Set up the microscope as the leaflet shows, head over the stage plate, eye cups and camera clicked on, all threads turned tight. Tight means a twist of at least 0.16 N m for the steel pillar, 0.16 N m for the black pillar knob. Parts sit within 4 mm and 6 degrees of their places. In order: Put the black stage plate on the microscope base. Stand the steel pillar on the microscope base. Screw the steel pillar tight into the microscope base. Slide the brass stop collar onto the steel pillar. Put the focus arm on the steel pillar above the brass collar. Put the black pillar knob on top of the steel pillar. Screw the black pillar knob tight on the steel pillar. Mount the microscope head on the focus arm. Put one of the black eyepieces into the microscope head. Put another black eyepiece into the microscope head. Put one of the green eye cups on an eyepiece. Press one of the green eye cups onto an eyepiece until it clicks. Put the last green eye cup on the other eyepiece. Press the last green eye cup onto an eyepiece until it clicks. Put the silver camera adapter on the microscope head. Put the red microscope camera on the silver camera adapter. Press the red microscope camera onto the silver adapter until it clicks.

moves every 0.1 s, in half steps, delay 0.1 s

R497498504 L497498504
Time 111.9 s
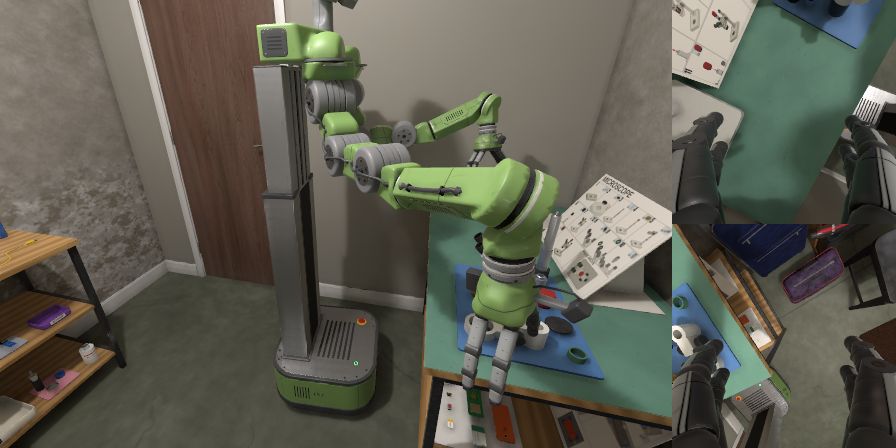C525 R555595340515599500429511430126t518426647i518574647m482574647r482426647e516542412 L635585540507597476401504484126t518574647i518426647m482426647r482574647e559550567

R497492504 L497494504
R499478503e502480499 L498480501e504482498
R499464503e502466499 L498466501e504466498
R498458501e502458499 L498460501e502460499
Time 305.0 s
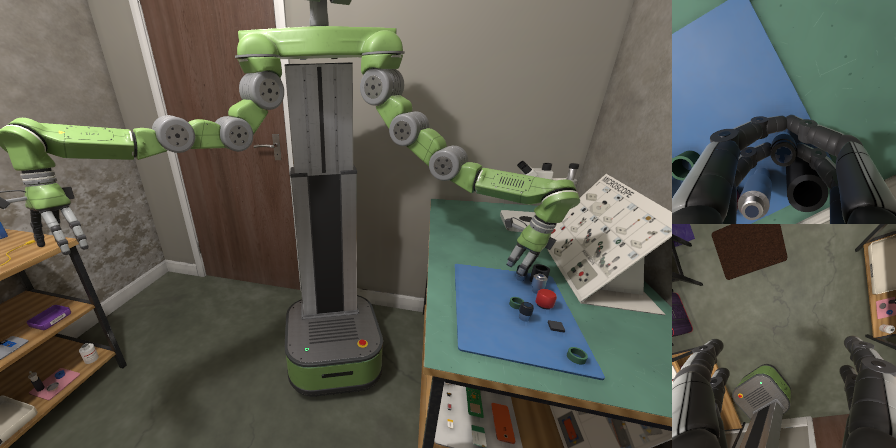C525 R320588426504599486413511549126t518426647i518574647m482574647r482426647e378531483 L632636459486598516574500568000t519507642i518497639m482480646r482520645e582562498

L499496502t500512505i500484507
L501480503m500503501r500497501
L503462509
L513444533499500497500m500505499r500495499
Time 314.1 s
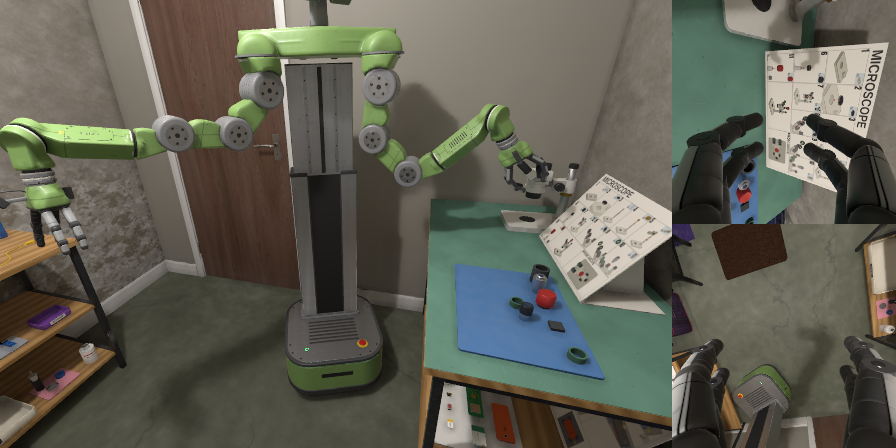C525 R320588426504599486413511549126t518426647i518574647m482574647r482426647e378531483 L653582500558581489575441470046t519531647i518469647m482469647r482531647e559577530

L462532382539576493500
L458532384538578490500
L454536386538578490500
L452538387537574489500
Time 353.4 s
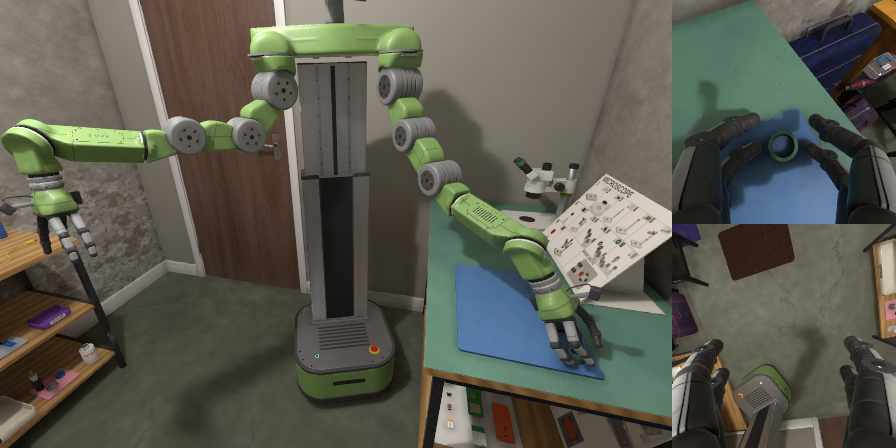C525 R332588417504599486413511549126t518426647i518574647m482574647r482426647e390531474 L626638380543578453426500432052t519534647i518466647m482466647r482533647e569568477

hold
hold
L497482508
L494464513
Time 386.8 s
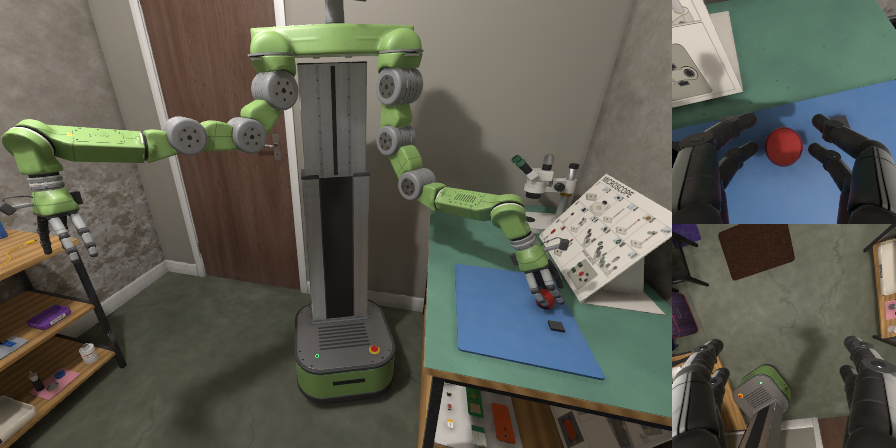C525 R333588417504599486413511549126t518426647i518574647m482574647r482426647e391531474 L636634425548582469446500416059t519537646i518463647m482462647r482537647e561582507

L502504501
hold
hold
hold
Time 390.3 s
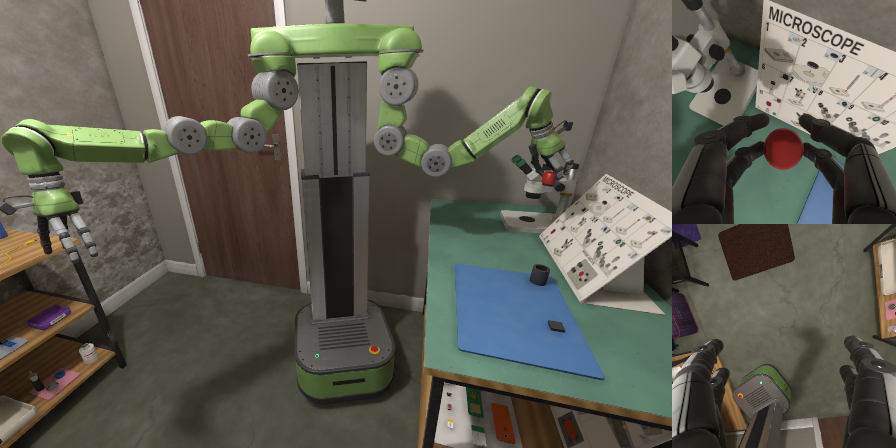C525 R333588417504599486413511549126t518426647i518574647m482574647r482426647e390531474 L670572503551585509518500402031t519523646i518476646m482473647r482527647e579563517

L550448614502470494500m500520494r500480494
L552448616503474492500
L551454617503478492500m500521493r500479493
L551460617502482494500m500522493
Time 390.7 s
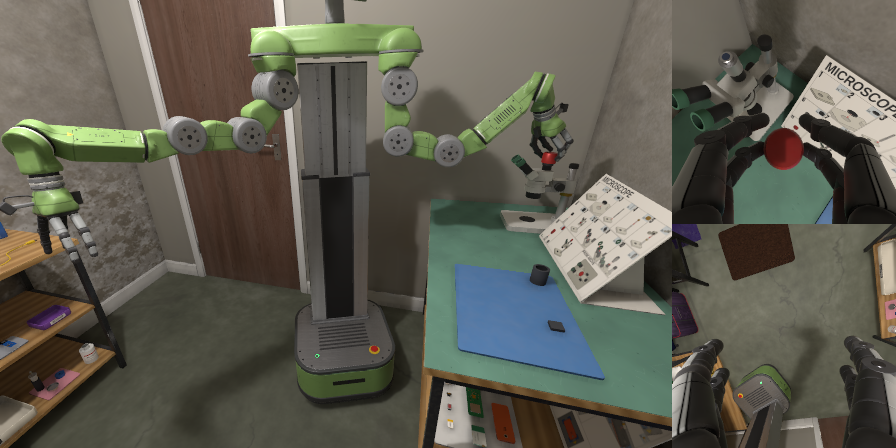C525 R333588417504599486413511549126t518426647i518574647m482574647r482426647e390531474 L681561526551583521538500408031t519523646i518476646m482473647r482527647e589556522

L546472609501486496500r500478493
L541484596501490496500m500523492
L529506571r500477492
L518520544m500524492r500476492
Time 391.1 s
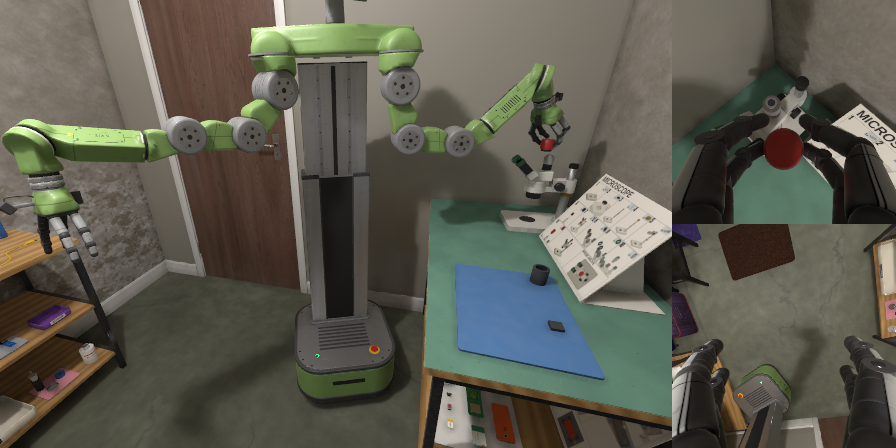C525 R333588417504599486413511549126t518426647i518574647m482574647r482426647e390531473 L691555548551582527548499412031t519523646i518476646m482473647r482527647e598551530

L508518520
L503506507m500525491r500475492
hold
Lm500526491r500474491
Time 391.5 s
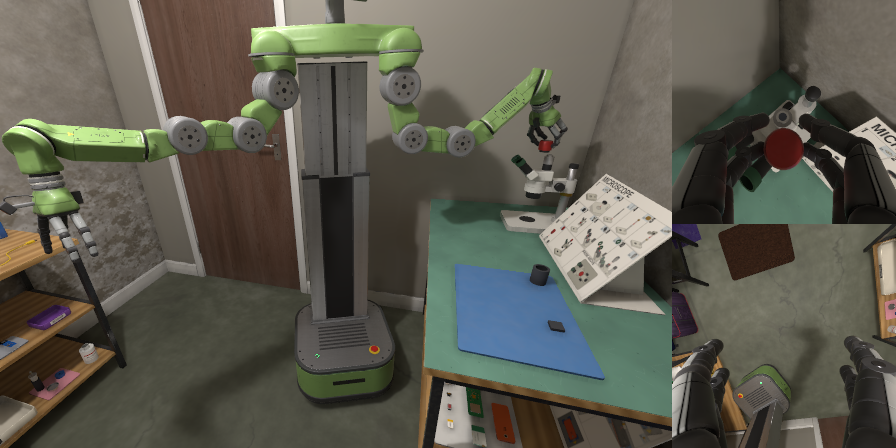C525 R333588417504599486413511549126t518426647i518574647m482574647r482426647e391531473 L693557554552581527548499413031t519523646i518476646m482473647r482527647e599552532

hold
Lm500527490r500473490
L499498504
L498498503m500528490r500472490
hold
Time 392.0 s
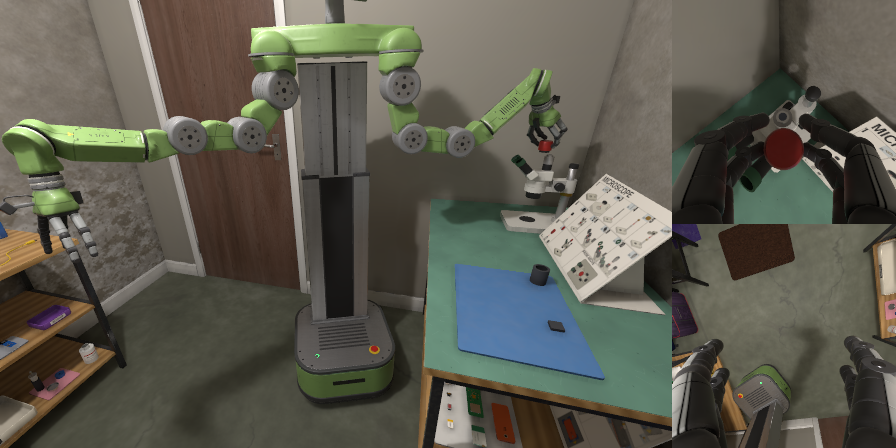C525 R333588417504599486413511549126t518426647i518574647m482574647r482426647e391531473 L693557554552581527548499412031t519523646i518476646m482473647r482527647e599552532

Lm500529489r500471489
Lm500530489
Lr500470489
L505502506m500531488
L515502513r500469488
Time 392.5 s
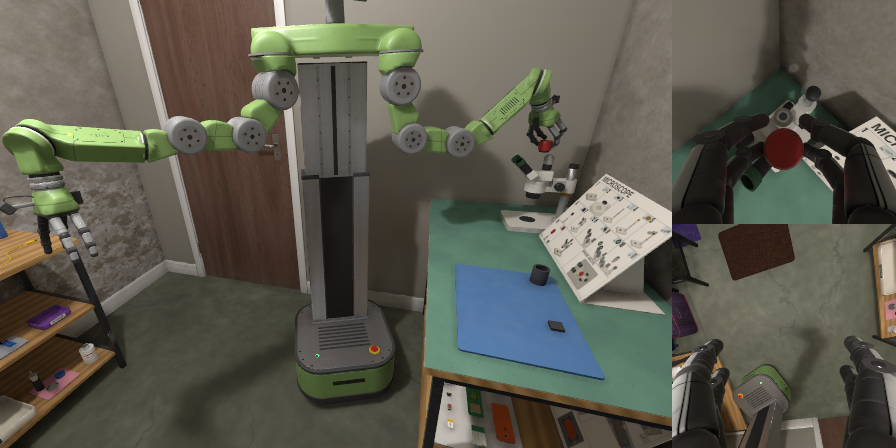C525 R333588417504599486413511549126t518426647i518574647m482574647r482426647e391531473 L693557554552581527548499412031t519523646i518476646m482473647r482527647e599552532

L527504521
L540506527m500532487r500468488
L542508527
L536508522m500533487r500467487
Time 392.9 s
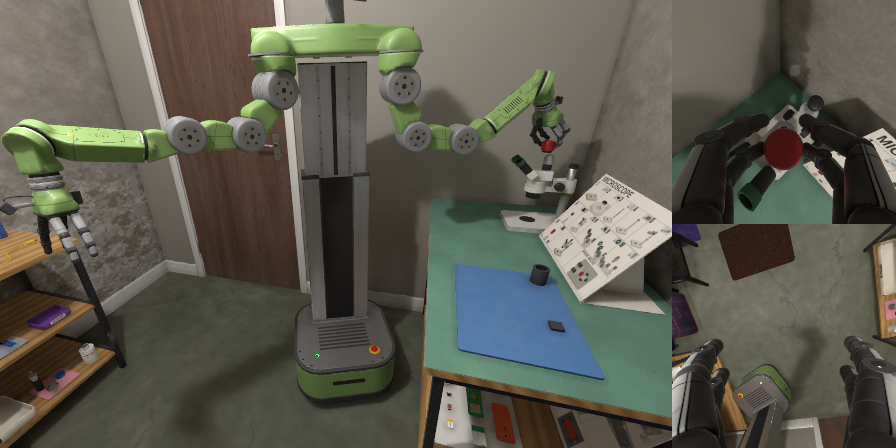C525 R333588417504599486413511549126t518426647i518574647m482574647r482426647e391531473 L698558557552581527549499413031t519523646i518476646m482473647r482527647e602550534

L523508516
L509508508m500534486r500466486
L501506503
Lr500465486
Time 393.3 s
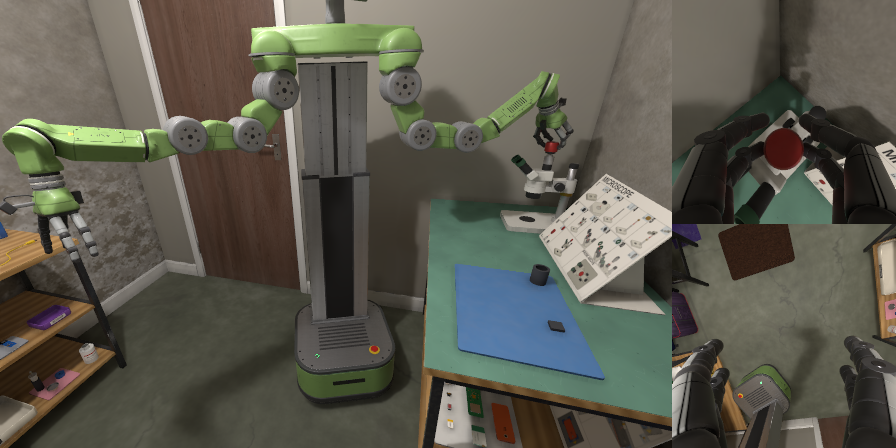C525 R333588417504599486413511549126t518426647i518574647m482574647r482426647e391531473 L704560560552581527549499413031t519523646i518476646m482473647r482527647e605549536

L499506502m500535485
L501508503m500536485
L501512503r500464485
L501512503
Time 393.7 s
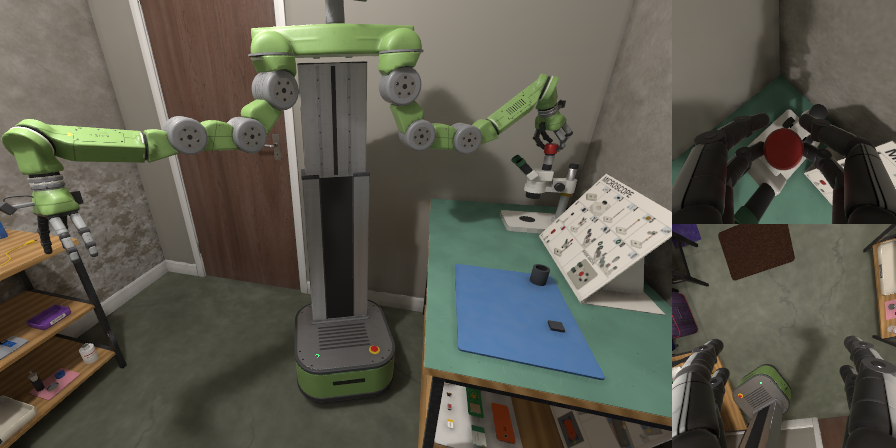C525 R333588417504599486413511549126t518426647i518574647m482574647r482426647e391531473 L704562560552581527548499412031t519523646i518476646m482473647r482526647e605550536

L499512502m500537484
Lr500463484
Lm500538483
L501506503500500500500r500462484
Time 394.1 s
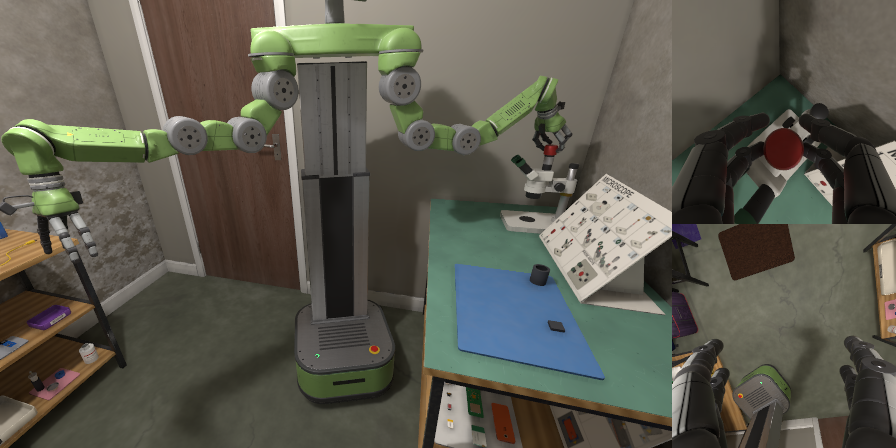C525 R333588417504599486413511549126t518426647i518574647m482574647r482426647e391531473 L703563560552581527548498412031t519523646i518476646m482473647r482526647e604551535

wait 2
Lt500511500i500489500m500492500r500509500
Lm500486500r500514500
Lm500486500r500514500
hold
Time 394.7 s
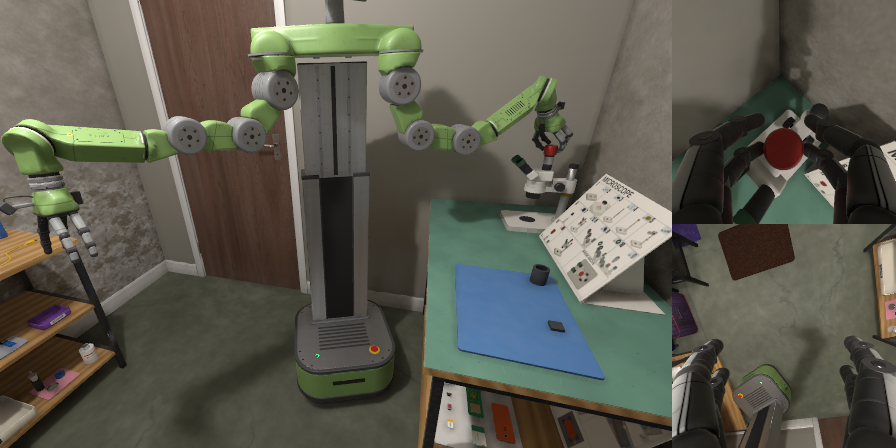C525 R333588417504599486413511549126t518426647i518574647m482574647r482426647e391531473 L703564560552581528548498412047t519531646i518469647m482469647r482531647e604551535

Lm500501500r500499500
Lm500505500r500496500
Lr500495499
hold
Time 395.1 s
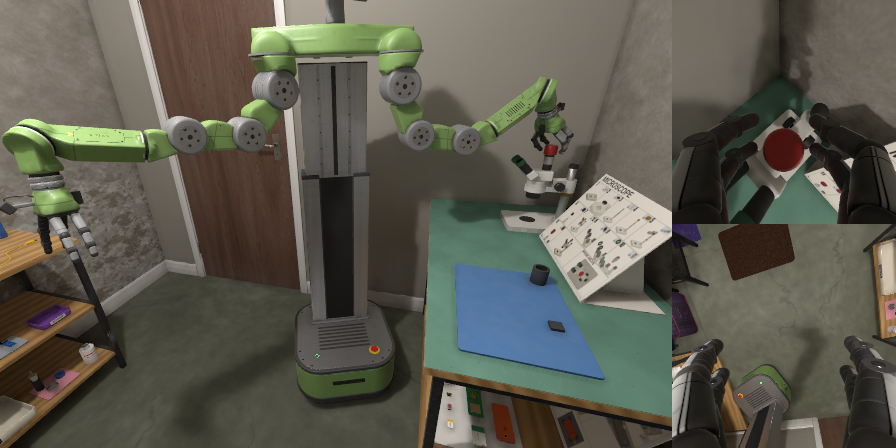C525 R333588417504599486413511549126t518426647i518574647m482574647r482426647e391531473 L704564560552581528548499412053t519534646i518466646m482463647r482538647e604551535

Lr500498500
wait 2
L501486503
L499470502
L498456503
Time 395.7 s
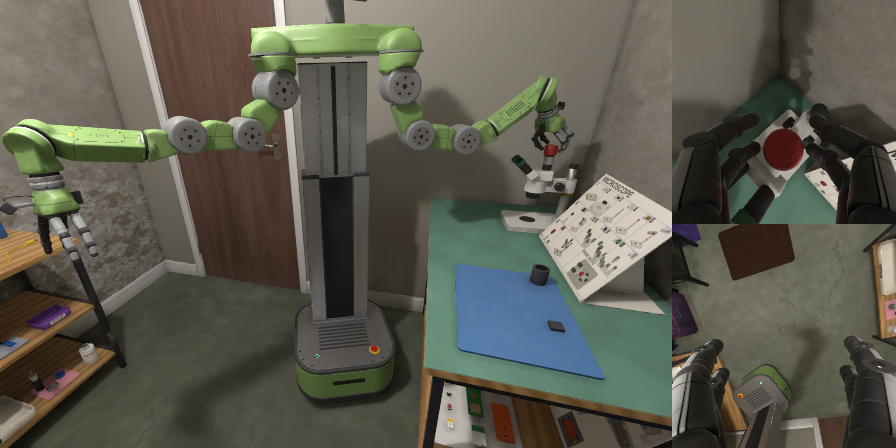C525 R333588417504599486413511549126t518426647i518574647m482574647r482426647e391531473 L704563560552581528548499412053t519534646i518466646m482465647r482534647e604551535

L498456503
L501470503
L501488503
hold
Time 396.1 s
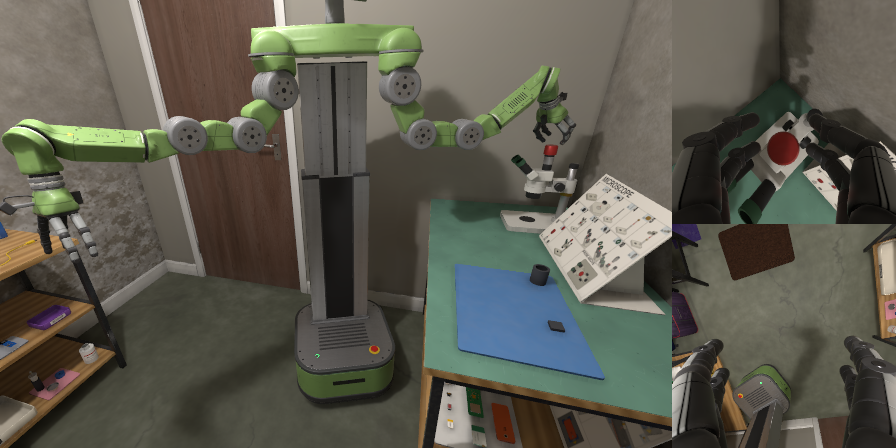C525 R333588417504599486413511549126t518426647i518574647m482574647r482426647e391531473 L703556560552581528548498412053t519534646i518465646m482465647r482534647e606546536

hold
Lt500491501i500508501m500509500r500490500
Lt500482500i500512501m500513500r500488500
Li500512500m500513500r500488500
Li500512500m500512500r500489500
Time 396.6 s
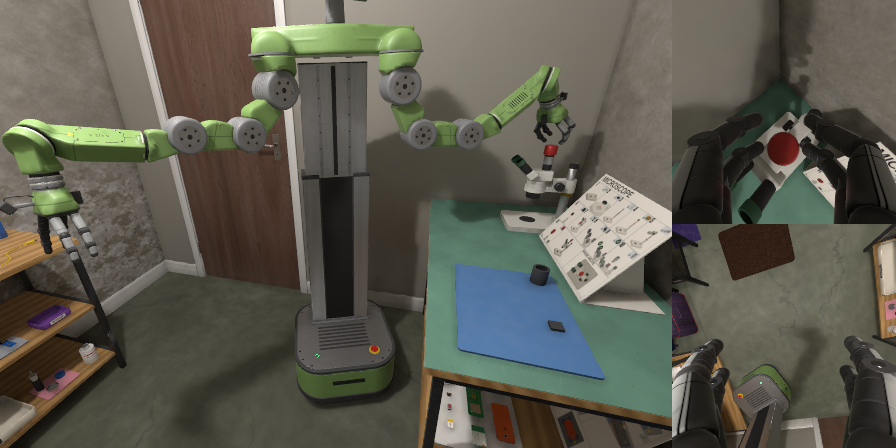C525 R333588417504599486413511549126t518426647i518574647m482574647r482426647e391531473 L703555560552581528548499412044t519529647i518469647m482469647r482530647e606546536

Li500508499m500508499
hold
hold
Li500501500
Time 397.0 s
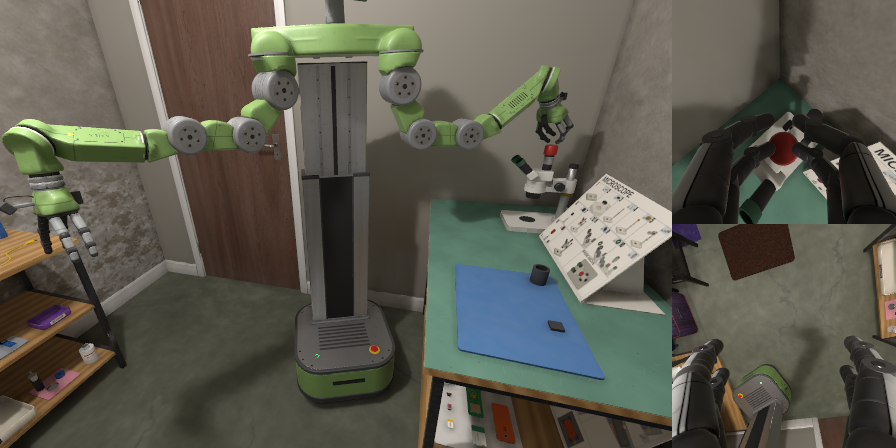C525 R333588417504599486413511549126t518426647i518574647m482574647r482426647e391531473 L703555560552581528548499412017t519516646i518483646m482484646r482516647e606546536

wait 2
L499504502
L499506502
L501512503
L501514503
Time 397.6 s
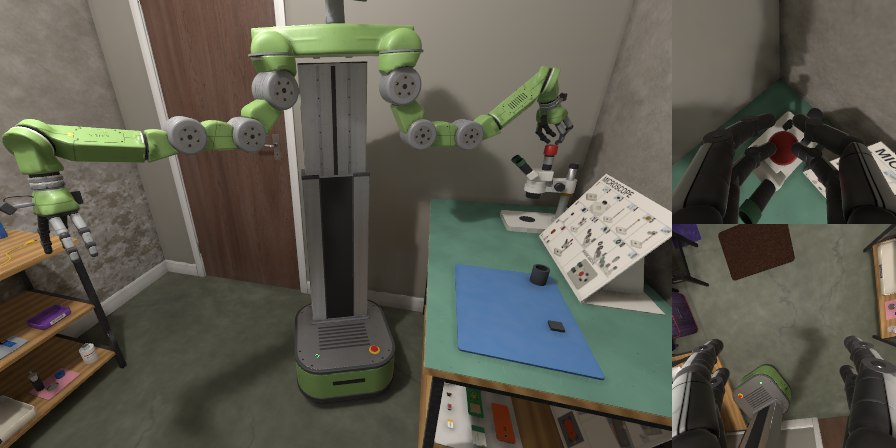C525 R333588417504599486413511549126t518426647i518574647m482574647r482426647e391531473 L703556560552581528548499413017t519516646i518483647m482484646r482516647e606547536

L499516504
L499522504
L501528503m500500501r500501500
L501530503
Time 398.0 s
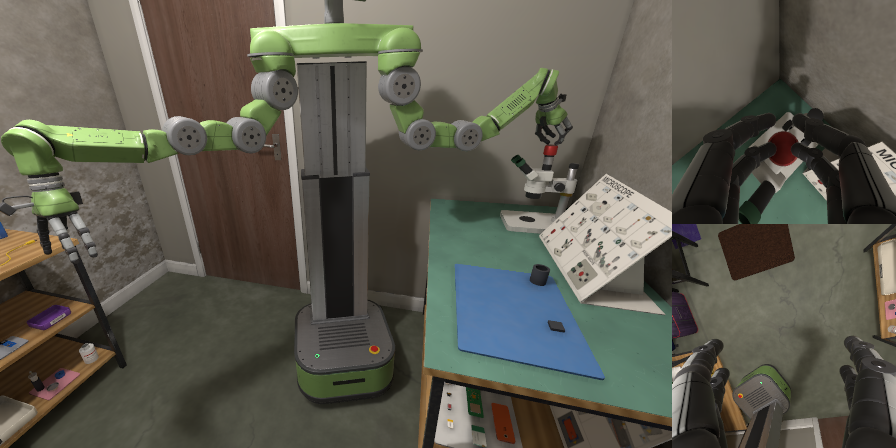C525 R332588417504599486413511549126t518426647i518574647m482574647r482426647e391531473 L703557560553580528548498412017t519516646i518483647m482484646r482517646e606548536

L503530502m500499502r500500501
Lr500499501
Lm500496503r500497502
L503530502
L503528502
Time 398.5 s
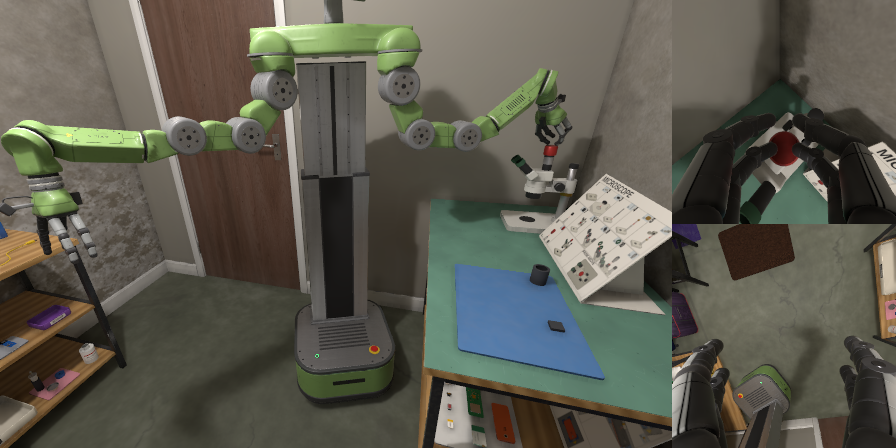C525 R332588417504599486413511549126t518426647i518574647m482574647r482426647e391531473 L703557560554580528548498413017t519516646i518483647m482485647r482517647e605548536

L503520502
L502510504
L502500504
L502490504m500499498r500501498
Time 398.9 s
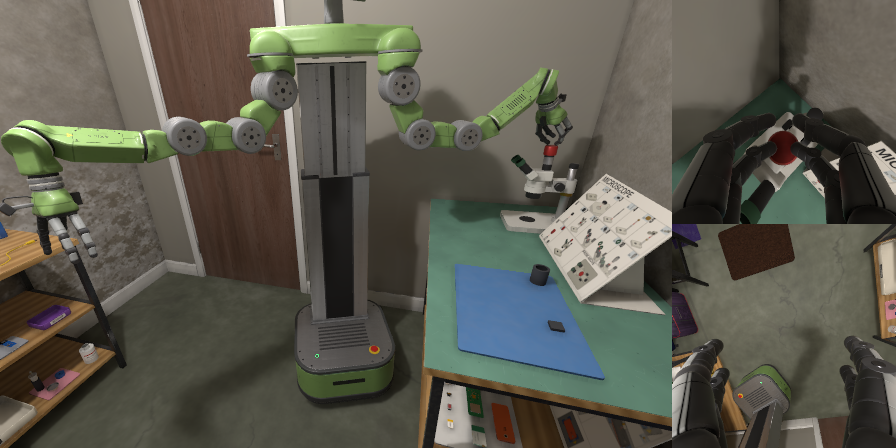C525 R332588417504599486413511549126t518426647i518574647m482574647r482426647e391531473 L703557560553580528548498412017t519516646i518483647m482484648r482516648e606548536

L502488504m500498497r500504497
Lm500500497r500502498
Lm500501500r500501500
Lm500501501r500499501
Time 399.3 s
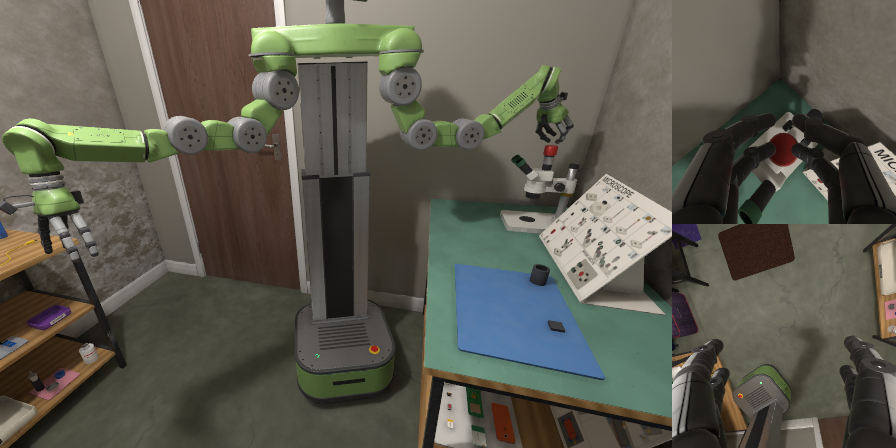C525 R333588417504599486413511549126t518426647i518574647m482574647r482426647e391531473 L704555560552581527548499412017t519516646i518483647m482483645r482517645e606546536

L498496503t500505500i500496500m500496501r500503501
L496480502t500510501i500490500m500490501r500509501
L490460500t500515500i500485500m500485500r500515500
L473438496501508498500t500517500i500483500m500483500r500517500
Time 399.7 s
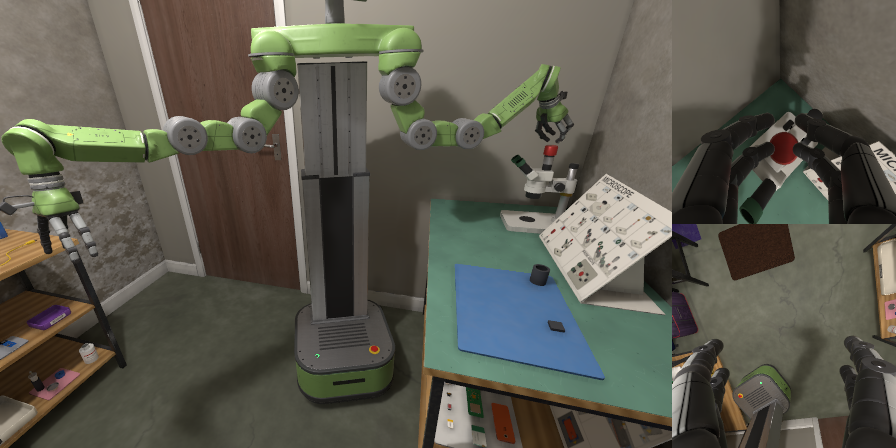C525 R333588417504599486413511549126t518426647i518574647m482574647r482426647e391531473 L703555560552581528548499412021t519519646i518482647m482482646r482518646e607545536

L452428492503514495500t500517500i500482500m500482500r500518500
L430432489505520493500t500514500i500485500m500485500r500515500
L419444488505520493500
L431454491503514495500
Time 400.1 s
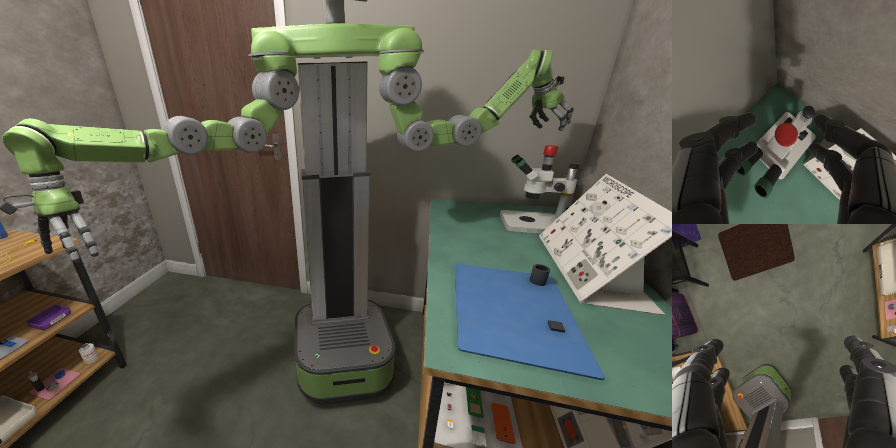C525 R333588417504599486413510549126t518426647i518574647m482574647r482426647e391531473 L694541558557578524541499409067t519542647i518459647m482459647r482541647e602543536

L452464496501508498500
L477480499
hold
hold
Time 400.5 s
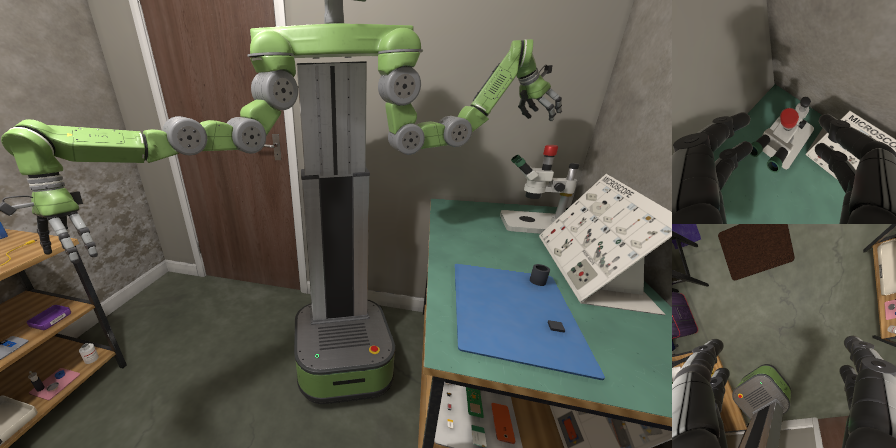C525 R332588417504599486413511549126t518426647i518574647m482574647r482426647e391531473 L683532556561576522534500406075t519545647i518455647m482455647r482545647e596544536

hold
hold
hold
hold
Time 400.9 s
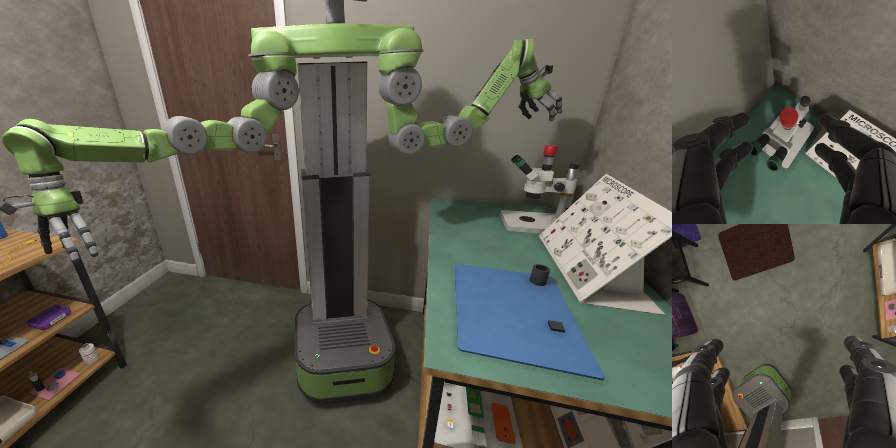C525 R333588417504599486413511549126t518426647i518574647m482574647r482426647e391531473 L684533556561577521534500406075t519545647i518455647m482455647r482545647e596543536

hold
hold
hold
hold
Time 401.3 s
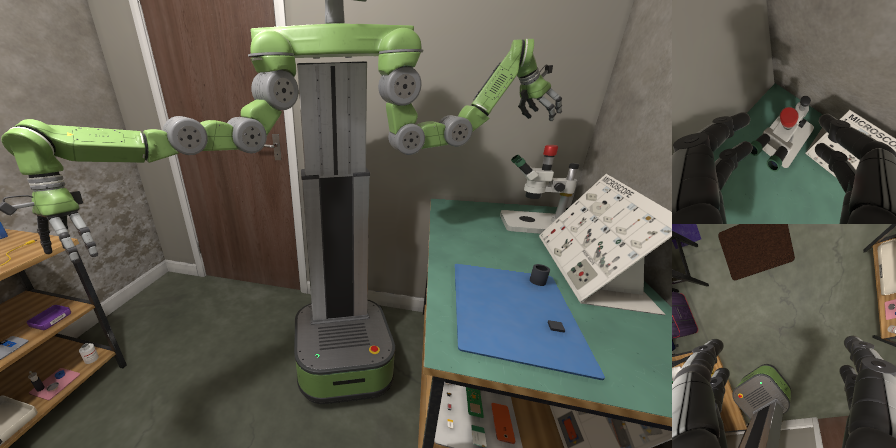C525 R333588417504599486413511549126t518426647i518574647m482574647r482426647e391531473 L683533556561576521534500406075t519545647i518455647m482455647r482545647e596543536

hold
hold
hold
hold
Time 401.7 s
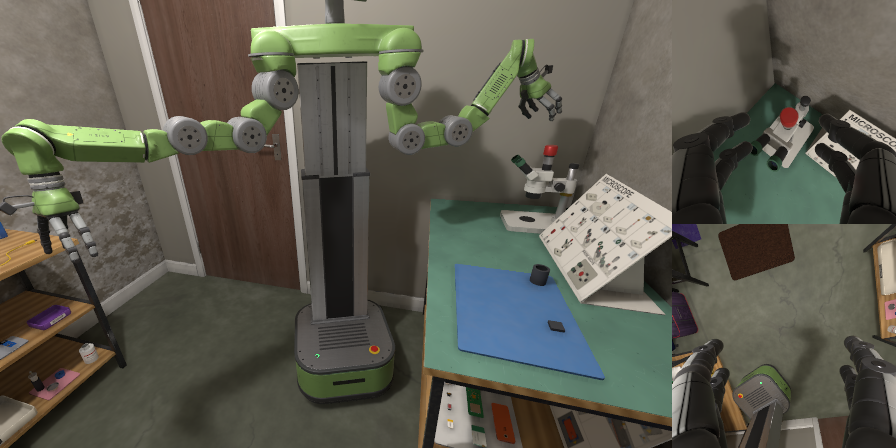C525 R333588417504599486413511549126t518426647i518574647m482574647r482426647e391531473 L684533556561577521534500406075t519545647i518455647m482455647r482545647e596543536

done
